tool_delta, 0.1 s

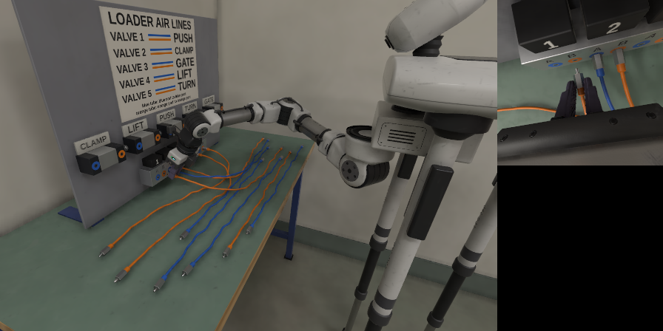R -252 432 805, -45 87 19, 39 0 92, 14. Base. Camera 503, 1 44 90, 100 -2 0

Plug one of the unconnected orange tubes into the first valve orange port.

R507500504500500500486 B500500500
